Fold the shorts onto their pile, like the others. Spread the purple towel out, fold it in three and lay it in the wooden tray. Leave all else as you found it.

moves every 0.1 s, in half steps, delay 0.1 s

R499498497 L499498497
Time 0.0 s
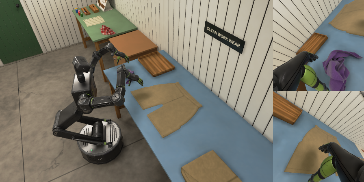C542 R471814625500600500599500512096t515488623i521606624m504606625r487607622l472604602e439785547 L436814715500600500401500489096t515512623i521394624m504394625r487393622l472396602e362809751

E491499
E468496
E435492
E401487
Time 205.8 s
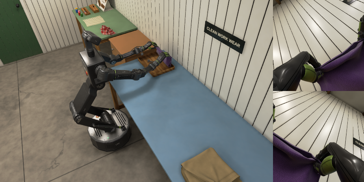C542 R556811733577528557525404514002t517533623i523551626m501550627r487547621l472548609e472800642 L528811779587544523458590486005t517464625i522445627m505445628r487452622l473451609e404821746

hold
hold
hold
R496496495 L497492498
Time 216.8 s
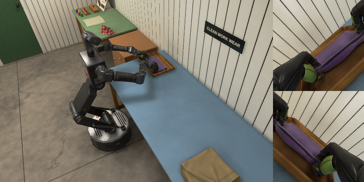C542 R521842716524595522577468554009t517533624i521556626m503557626r486560623l469560611e481791617 L499842765532595504408532476011t517467624i521440628m504440626r486439623l470439611e386797777

R499496502498500503500t498480500i500521499m502516499r502514498 L501496498498500506500t499523499i500481497m500483499l502486498
R499496502496500505500t499492499m502507498r502507499l502508499 L500496497498500506500t500510499i500490498r501493499l502492498
R500496500496500505500t500499500i500502500r501503500 L501494498499500504500t500501499i500497499
R498496499496500505500m500501500 L501494498499500504500t500498500
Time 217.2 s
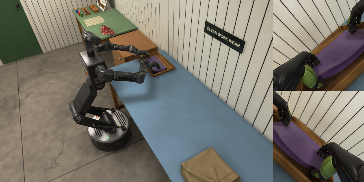C542 R522842716521596519579472555053t515512624i521581625m504580625r488580622l472582610e482789618 L499842765528596503407528476054t515489624i521419625m504420625r488420622l472419609e388796777

R498496499 L500496497499500504500
R500496500498500503500 L500496497499500504500
R500496500496500505500 L501496498498500506500
hold
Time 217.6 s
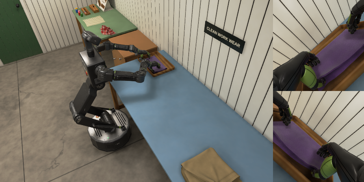C542 R521842716518597517579475556052t515513625i521581626m504580625r488581622l472583610e482788620 L499841765525597502406525476053t515487624i521419625m504419625r488419622l473417609e389794777

R501496498498500503500 L498496499499500504500
R500498497498500503500 L498496499499500504500
R498496499498500503500
hold
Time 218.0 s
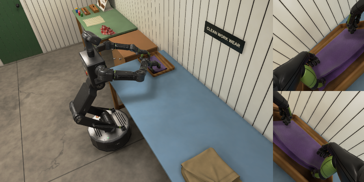C542 R522841716515598515580479556052t515513625i521581626m504580625r488581622l472583610e482787620 L499841765521598502405521476053t515487624i521419625m504419625r488419622l473417609e390794777

L498496499502500501500
hold
L500498497500500500500
hold
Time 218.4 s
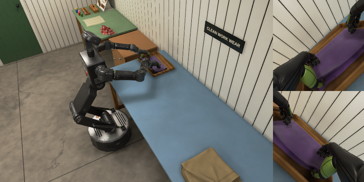C542 R522841716515598515580479556052t515513625i521581626m504580625r488581622l472583610e482787621 L499841766521598502405521476053t515487624i521419625m504419625r488419622l473417609e391793777

hold
R494496495 L492494497
R486492492 L486492492
R484490491 L483490492
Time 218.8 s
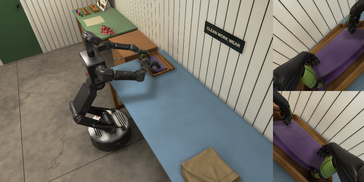C542 R521841716515598515580479556052t515513625i521581626m504580625r488581622l472583610e482787620 L498841765521598502405521476053t515487624i521419625m504419625r488419622l473417609e389793777

R484488491 L484488491
R487484490 L486482492
R488480493 L488480493
R488476493 L488476493
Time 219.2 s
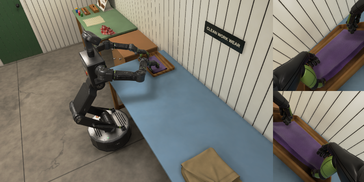C542 R518838715515598515580479556052t515513625i521580626m504580625r488581622l472583610e482786618 L495838764521598502405521476053t515487624i521420625m504419625r488419622l473417609e387793779

R488476493 L489476492
R488476493e503482492 L488474493
R490478493501500498500 L489476494
R491478496 L491478496500500497500
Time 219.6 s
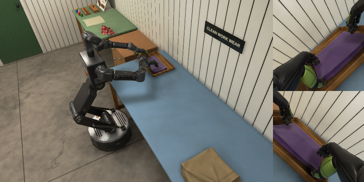C542 R516834714515598515580479556052t515513625i521580626m504580625r488581622l472583610e483783616 L493834763521598502405521476053t515487624i521420625m504419625r488419622l473417609e386791780

R491480496 L490480493
R491480496501500498500 L492482494
R494484495 L494484495
R496490495 L495490496501500498500
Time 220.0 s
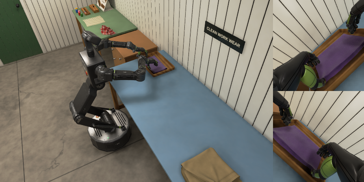C542 R514830713516597516580478556052t515513625i521580626m504580625r488581622l472583610e483782615 L492830762522598502406522476053t515487624i521420625m504419625r488419622l473417609e384790781

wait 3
R498498499
hold
L500498497
R498500499
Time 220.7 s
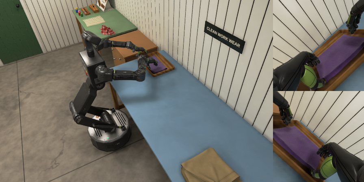C542 R514829713516597516580478556052t515513625i521580626m504580625r488581622l472583610e483782615 L491829762523597502406523476053t515487624i521420625m504419625r488419622l473417609e384790781

hold
R498498499
hold
R495494496t500493500i500507500m500507500r500507500l500506499 L495496496t500507500i500493500m500493500r500493500l500493500
R490488487502500497500t500481500i500519500m500519500r500516500l500516495 L488488493502500497500t500519500i500481500m500481500r500484500l500487498
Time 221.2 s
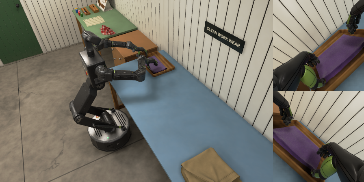C542 R513829713516597516580478556055t515512625i521582626m504582625r488583622l472585609e483782615 L491829762523597502406523476056t515489624i521418625m504418625r488417622l472415609e384790781

R484480478505500494500t501479499i500522499m500522500r500524500l500519493 L477480490503498492500t500521500i500477499m500478500r500476500l500484494e481494508
R476474472506500489500t500483498m500518500l500514494 L468474489503496490500t500516499i500484499m500483500l500488495
R474472468506500489500i500507498 L464472488504498488500t500508499l499491495
R472476464506500489500 L462474487506498489500l500497498
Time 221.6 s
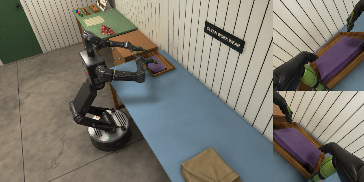C542 R509825708523595519578470555096t515489623i521604625m504606626r488606622l472604602e483781608 L486825760530595505408530475096t515511623i521394624m504394626r488394622l472398603e378789783

R473478460507500488500 L461476486506496489500l500498499
R471482458508500489500 L459480484504496488500
R471486456507500490500e494498458 L456486485504498488500
R472488454504500491500 L457488488506498489500
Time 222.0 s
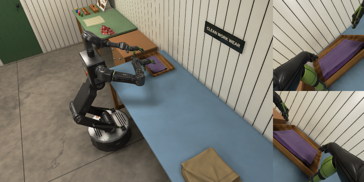C542 R504821699531592524575461553096t515488623i521603625m504607626r488606622l472605602e482782598 L477821757538592509412539474096t515512623i521394624m504394626r488393622l472395602e369790785

R473488452504502491500 L455490486504496491500
R473492450506502492500 L456490485504496491500
R471492448506500492500 L456492485504498491500
R474494448503500492500 L455492486504498491500
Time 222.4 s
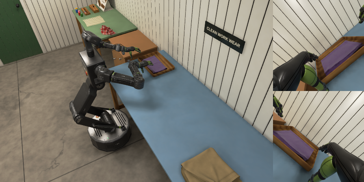C542 R498819689537588528573453551096t515488623i521603625m504607626r488606622l472605602e479783588 L468819755544589513416546473096t515512623i521394624m504394626r488393622l472396602e361791786

R474494448503500492500 L455494486503496492500e468494503
R474494451506500492500 L458494486503496492500
R476496452506502492500 L460496487503498492500
R480498453503502492500 L463498490503498492500
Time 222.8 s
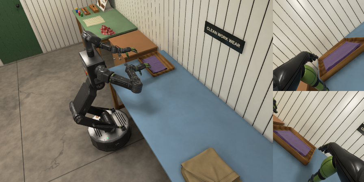C542 R493818678543585531570447549096t515488623i521603625m504607626r488606622l472605602e475784578 L459818753550585516419552472096t515512623i521394624m504394626r488393622l472396602e354790786

R481498456503500492500 L464498491503498492500
R483498460504500495500e478492459 L469498492503498492500
R486498465504502495500 L473498492
R493498480 L484498495501500498500
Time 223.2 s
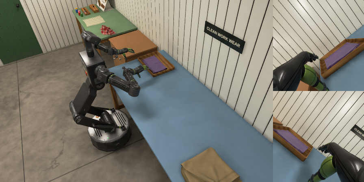C542 R490817670547582533567443547096t515488623i521603625m504607626r488606622l472605602e470784569 L453817751554582519423557472096t515512623i521394624m504394626r488393622l472396602e349790786

hold
hold
hold
hold
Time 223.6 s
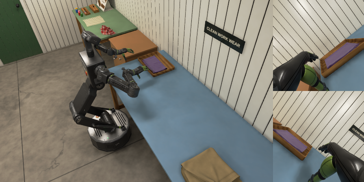C542 R489818669547582533567443546096t515488623i521603625m504607626r488606622l472605602e470784568 L452817751554582519423557472096t515512623i521394624m504394626r488393622l472396602e348790786

hold
L500498500
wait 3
E491498
E469492
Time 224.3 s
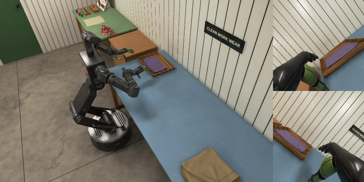C542 R489818669547582533567443546096t515488623i521603625m504607626r488606622l472605602e470784568 L452817751554582519423557472096t515512623i521394624m504394626r488393622l472396602e348790786

E438484
E405475
E377468
E360464
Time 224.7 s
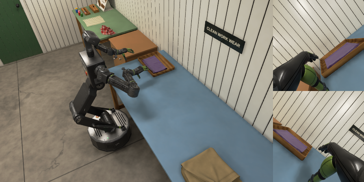C542 R489818669547582533567443546096t515488623i521603625m504607626r488606622l472605602e470784568 L452817751554582519423557472096t515512623i521394624m504394626r488393622l472396602e348790786

L498498499 E354462
E361464
E380469
E411477
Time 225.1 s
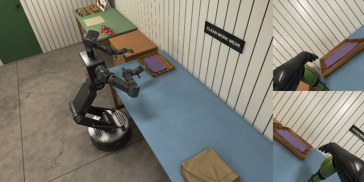C542 R489818669547582533567443546096t515488623i521603625m504607626r488606622l472605602e470784568 L452817751554582519423557472096t515512623i521394624m504394626r488393622l472396602e348790786

E446486
hold
hold
hold
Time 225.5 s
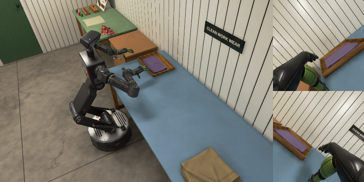C542 R489818669547582533567443546096t515488623i521603625m504607626r488606622l472605602e470784568 L452817751554582519423557472096t515512623i521394624m504394626r488393622l472396602e348790786

hold
hold
hold
hold
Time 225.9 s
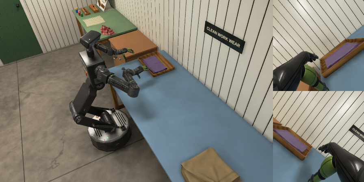C542 R489818669547582533567443546096t515488623i521603625m504607626r488606622l472605602e470784568 L452817751554582519423557472096t515512623i521394624m504394626r488393622l472396602e348790786

hold
hold
hold
hold
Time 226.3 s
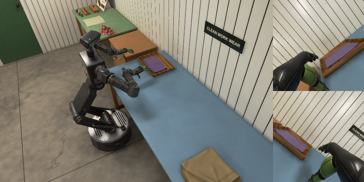C542 R489818669547582533567443546096t515488623i521603625m504607626r488606622l472605602e470784568 L452817751554582519423557472096t515512623i521394624m504394626r488393622l472396602e348790786

done
